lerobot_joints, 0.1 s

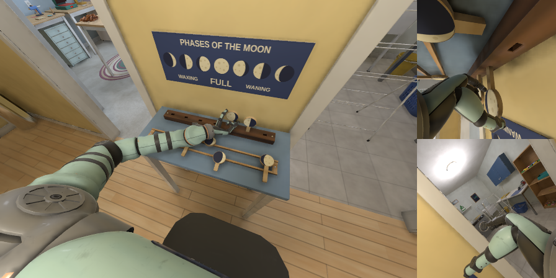R joints 9 130 27 134 -154 61 -6, 483 -224 1317, 80 59 -5, 59 -81 -3, 81, tips 13 -10 103, 18 89 104, 3 90 105. L joints 39 48 -53 98 -66 -6 -19, 579 97 901, 85 -36 38, 0 72 69, 45, tips 13 0 104, 12 -78 105, 5 -37 61. Torso joints 232. Base. Head 20 46. Camera 138 27 1347, 54 23 -81, 34 -94 -5
{"right_j1.pos": 8.8, "right_j2.pos": 130.1, "right_j3.pos": 27.5, "right_j4.pos": 133.6, "right_j5.pos": -153.8, "right_j6.pos": 61.3, "right_j7.pos": -6.2, "right_grip.pos": 100, "right_thumb_x.pos": 12.6, "right_thumb_y.pos": -10.3, "right_thumb_z.pos": 103.3, "right_index_x.pos": 17.8, "right_index_y.pos": 89.0, "right_index_z.pos": 104.3, "right_middle_x.pos": 3.4, "right_middle_y.pos": 89.6, "right_middle_z.pos": 105.3, "left_j1.pos": 39.2, "left_j2.pos": 47.8, "left_j3.pos": -53.2, "left_j4.pos": 98.3, "left_j5.pos": -65.6, "left_j6.pos": -6.0, "left_j7.pos": -18.9, "left_grip.pos": 55, "left_thumb_x.pos": 13.0, "left_thumb_y.pos": -0.2, "left_thumb_z.pos": 104.2, "left_index_x.pos": 12.3, "left_index_y.pos": -78.0, "left_index_z.pos": 105.2, "left_middle_x.pos": 5.5, "left_middle_y.pos": -36.9, "left_middle_z.pos": 61.2, "t1.pos": 232.2, "forward.pos": 0.0, "left.pos": 0.0, "turn_left.pos": 0.0, "pan.pos": 19.8, "tilt.pos": 46.5}

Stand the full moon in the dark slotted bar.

{"right_j1.pos": 8.9, "right_j2.pos": 130.1, "right_j3.pos": 27.5, "right_j4.pos": 133.7, "right_j5.pos": -153.8, "right_j6.pos": 61.4, "right_j7.pos": -6.2, "right_grip.pos": 100, "right_thumb_x.pos": 12.6, "right_thumb_y.pos": -10.3, "right_thumb_z.pos": 103.3, "right_index_x.pos": 17.8, "right_index_y.pos": 89.0, "right_index_z.pos": 104.3, "right_middle_x.pos": 3.4, "right_middle_y.pos": 89.6, "right_middle_z.pos": 105.3, "left_j1.pos": 39.9, "left_j2.pos": 51.7, "left_j3.pos": -57.2, "left_j4.pos": 103.6, "left_j5.pos": -60.4, "left_j6.pos": -10.8, "left_j7.pos": -18.9, "left_grip.pos": 55, "left_thumb_x.pos": 12.5, "left_thumb_y.pos": -0.3, "left_thumb_z.pos": 104.2, "left_index_x.pos": 12.4, "left_index_y.pos": -78.2, "left_index_z.pos": 105.2, "left_middle_x.pos": 5.5, "left_middle_y.pos": -36.5, "left_middle_z.pos": 62.0, "t1.pos": 232.2, "forward.pos": 0.2, "left.pos": -0.1, "turn_left.pos": 0.0, "pan.pos": 19.8, "tilt.pos": 46.5}
